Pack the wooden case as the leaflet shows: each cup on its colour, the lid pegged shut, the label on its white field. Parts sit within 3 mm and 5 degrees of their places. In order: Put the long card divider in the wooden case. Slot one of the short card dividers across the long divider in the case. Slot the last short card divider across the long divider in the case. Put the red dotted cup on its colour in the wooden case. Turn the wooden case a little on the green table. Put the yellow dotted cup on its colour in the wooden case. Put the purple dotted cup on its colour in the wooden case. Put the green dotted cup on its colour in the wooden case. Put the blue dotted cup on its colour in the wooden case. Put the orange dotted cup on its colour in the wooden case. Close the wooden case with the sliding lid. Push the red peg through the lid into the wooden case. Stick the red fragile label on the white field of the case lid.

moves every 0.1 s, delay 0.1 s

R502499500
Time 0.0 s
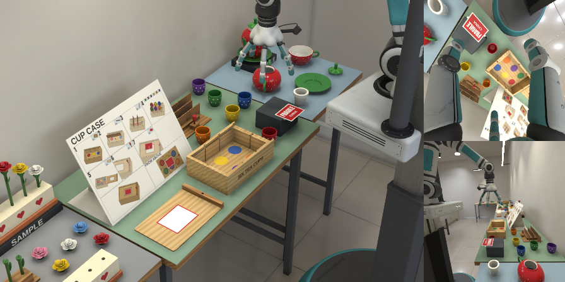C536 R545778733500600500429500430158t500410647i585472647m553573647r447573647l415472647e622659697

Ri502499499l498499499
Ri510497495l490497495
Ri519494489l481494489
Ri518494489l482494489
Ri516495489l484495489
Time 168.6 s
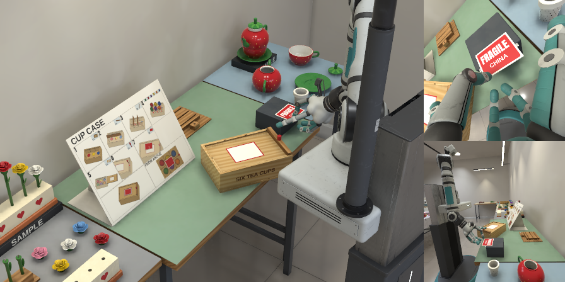C536 R578839743443571542556571457026t500478647i613463629m513517646r487517646l387464629e610697687

R489500507
R487500508
R489500507
R492499505
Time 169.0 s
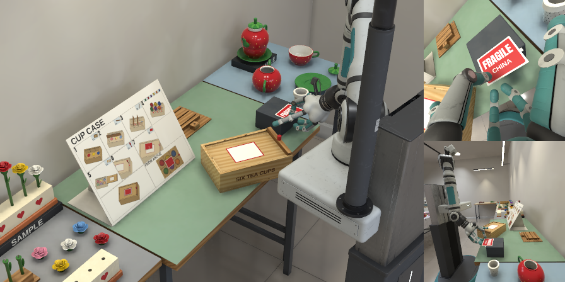C536 R575839745443571542556571457026t500478647i613463629m513517646r487517646l387464629e608698688

R496497503
R498496501
R499495500t500503499m499499500r501499500
R500495499t500506499m497496500r503496500
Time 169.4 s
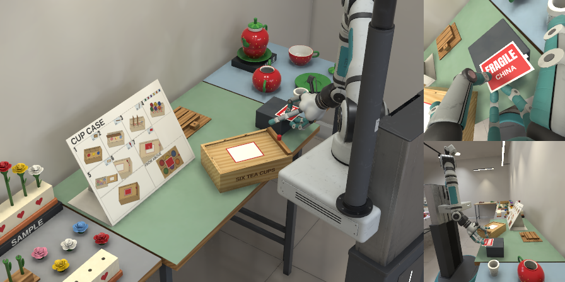C536 R572839747443571542556571457026t500478647i613463629m513517646r487517646l387464629e606698688

R500495499t500506500
Rm497496500r503496500
Rt500504500m497496500r503496500
Rt500505500m497496500r503496500
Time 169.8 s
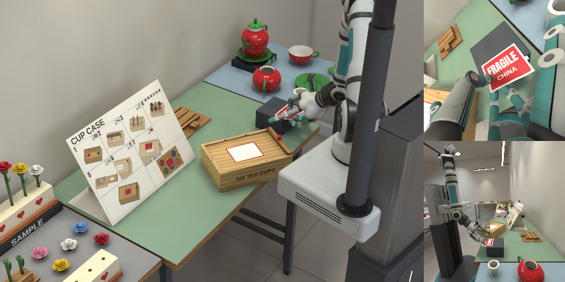C536 R572837747443571542556571457017t500484647i613463629m510513647r490513647l387464629e606697687

R501499499t500505500m497496500r503496500
Rt500505500m496496500r503496500
Rt500505500m496496500r504496500
Rt500505500m496495501r504495501
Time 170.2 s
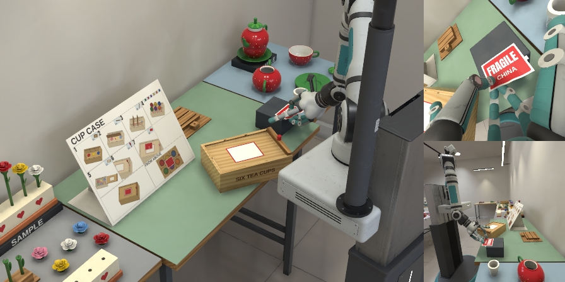C536 R572837747443571542556571457006t500490647i613463629m507509647r493509647l387464629e606697687

Rt500505500m495494501r505494501
Rt500506496i498500502m495494495r505494495l501500501
Rt500513490i495502505m491489489r509490489l504501504
Rt500520485i494502505m487485484r513485484l506502505
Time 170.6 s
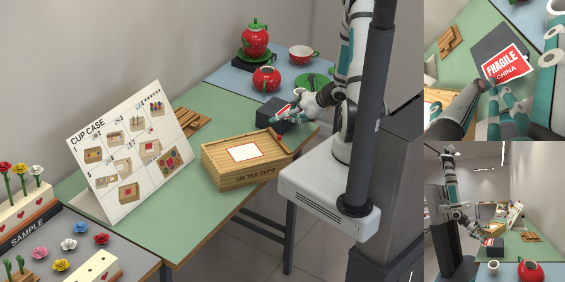C536 R572837747443571543556571457000t500493648i613463629m506506650r493506650l387464629e606697687

Rt500518487i493502506l507502506
Ri494502505l506502505
Ri494502505m488486488r512486488l506502505
Ri494502505l506502505
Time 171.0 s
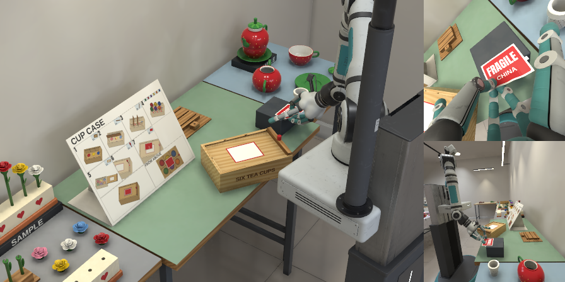C536 R572837748443571542556571458000t500495645i606466635m506505647r494506647l394466635e606697687

R500498499498499500500
R500496500494496499500
R499495501491494498500
R499494502491494498500
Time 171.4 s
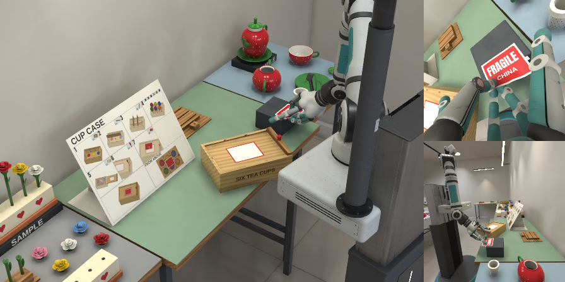C536 R572837748443572538558569456000t500495645i600467640m506506647r494506647l400468640e606697687

R499493502491495498500
R498493503490496497500
R497493503491497494500
R497492503492499492500
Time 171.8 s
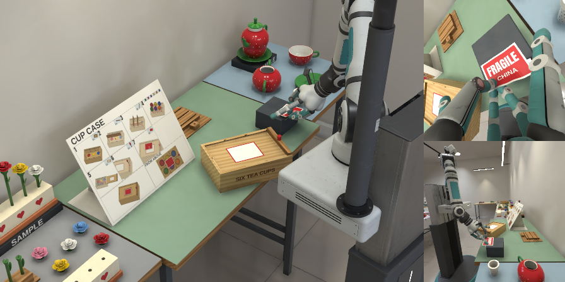C536 R571835749443579523564560452000t500495645i600467640m505506647r494506647l400468640e605696686

R498492502495500493500t500516489r513485487
hold
hold
hold
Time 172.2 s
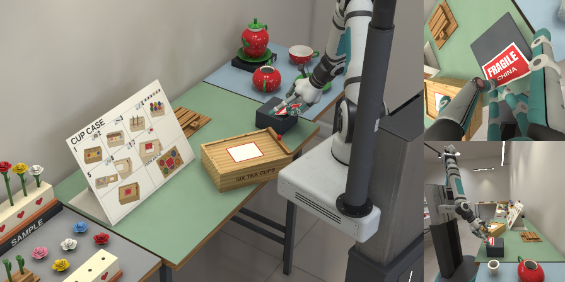C536 R571833750450585517569550448000t500495645i600467640m505506647r494506647l400468640e602694684

R500499499499500499500
R498495500497501495500
R495489501496502489500
R493486502495502485500
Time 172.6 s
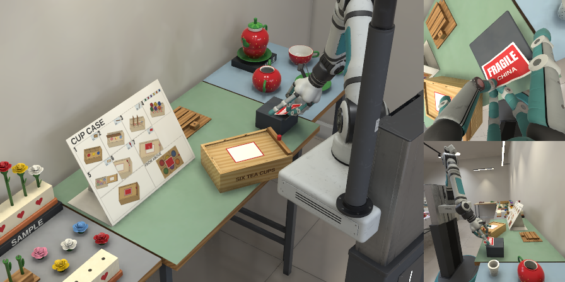C536 R570832750453587515570547447000t500495645i600467640m505506647r494506647l400468640e601693683

R492484503495502484500
R492484504496502484500
R493483504497502484500
R495481502499502488500
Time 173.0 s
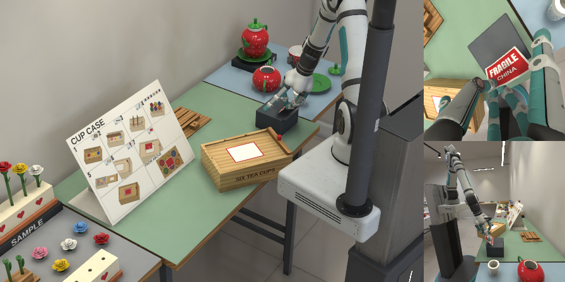C536 R568826751474596510577527442000t500495645i600467640m505506647r494506647l400468640e593689679

R497479501501500493500
R497484497501490497500
R496491494501478499500
R493495491500468500500
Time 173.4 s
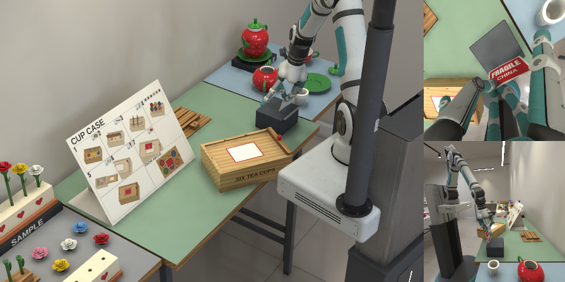C536 R566819752485598510582517445000t500495645i600467640m505506647r494506647l400468640e590686675

R490496488500463500500
R489497487500460500500
R489497487500459500500
R489498487500459500500m489486488r514485486
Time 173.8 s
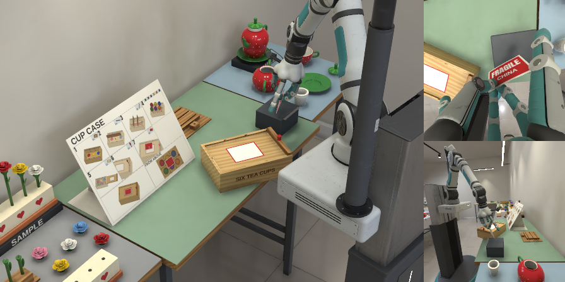C536 R562818747483599502598517493000t500495645i600467640m505506647r494506647l400468640e589686674

R489498487500459500500
R489498487500460500500
R488498487499460500500
R488499487499459500500
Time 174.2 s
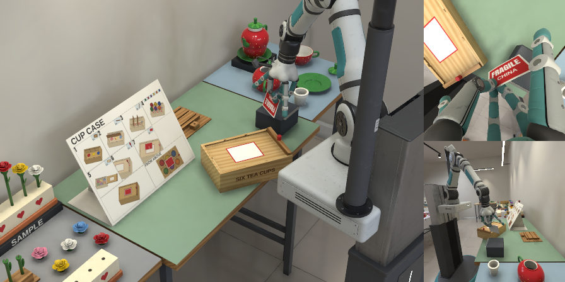C536 R557817742485599492585517550000t500495645i600467640m506506647r494506647l400468640e587686674

R488499487500459500500
R489499487500460500500
R489499486500460500500
R488499486500459500500
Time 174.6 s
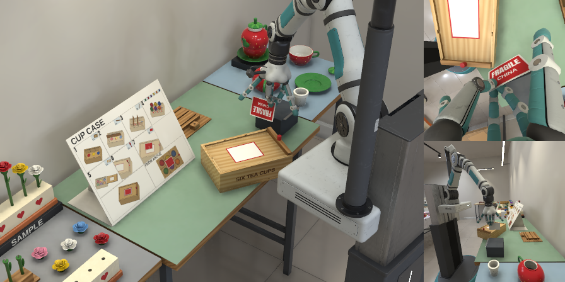C536 R552817736493599485542517589000t500495645i600467640m506506647r494506647l400468640e582687674

R488499487500459500500
R488499487499460500500
R488499486499460500500
R489499486500459500500
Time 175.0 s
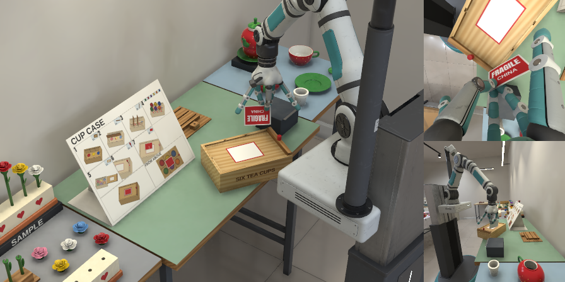C536 R547817731503599483484517597000t500495645i600467640m506506647r494506647l400468640e577687672

R489499486500459500500
R488499486500460500500
R488499487500460500500
R489500486500460500500
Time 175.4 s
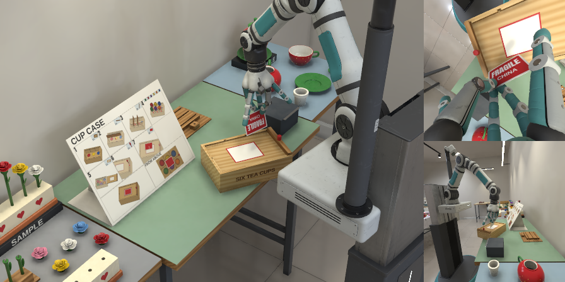C536 R542817725512598488431517571000t500495645i600467640m506506647r494506647l400468640e573686668

R489500486500459500500
R489499486500459500500
R489499487500459501500t500516490m489486489r514484485
R490500486500460500500
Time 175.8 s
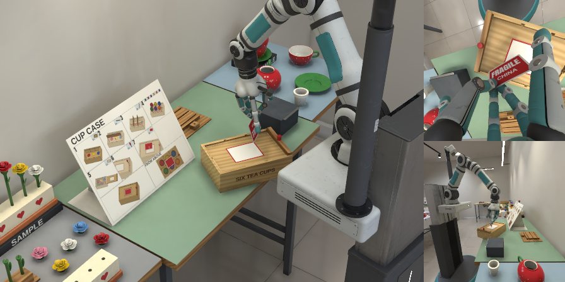C536 R537817720517598497403518519000t500495645i600467640m506506647r494506647l400468640e570684663

R490500486500460500500
R490501486500460500500
R490501487500459500500
R490501487500459500500
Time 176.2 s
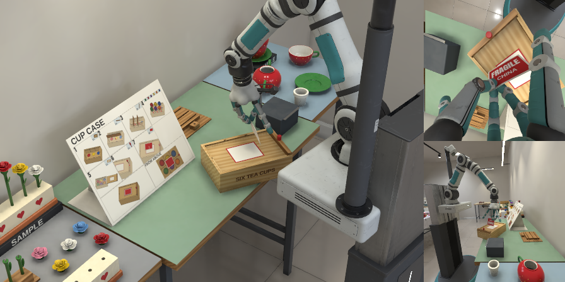C536 R532817714516598507409518461000t500495646i600467640m506506647r494506647l400468640e569681657

R490501487500460500500
R490501486500460500500
R490502487500459500500
R490503487499459500500
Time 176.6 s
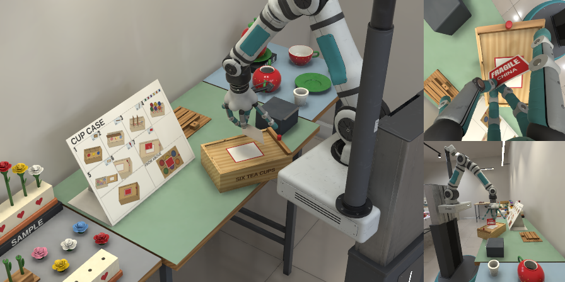C536 R527818709509598515447518417000t500495646i600467640m506506647r494506647l400468640e569679652

R491504488499460500500
R492506488500460500500
R493507489500461500500
R495507493500468500500
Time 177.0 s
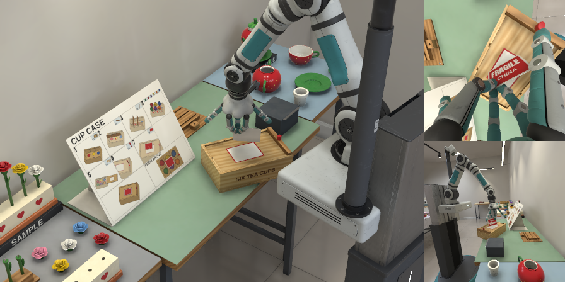C536 R522820703500598518504518402000t500495646i600467640m506506647r494506647l400468640e569678650

R498506497500478501500
R501504499500489501500
R502501500500496500500
hold
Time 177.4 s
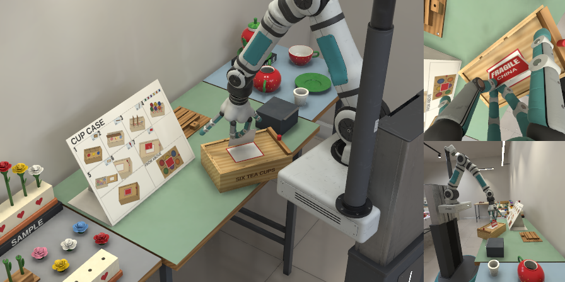C536 R521823701493598517537518409000t500495646i600467640m506506647r494506647l400468640e568678651

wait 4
R502499500
hold
hold
Rm489487489r515484484
hold
R501500500499499501500
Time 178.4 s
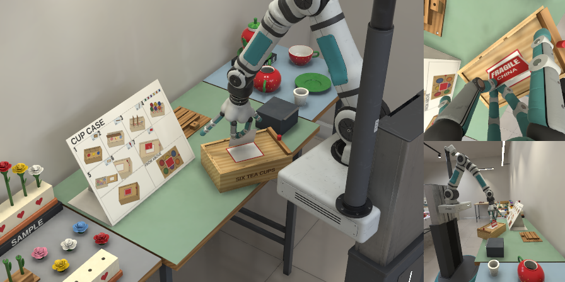C536 R521823701494598517537518409000t500495646i600467640m506506647r495506647l400468640e568678651

R501501501498497503500
R502502501499496503500
R502504501
R502505498
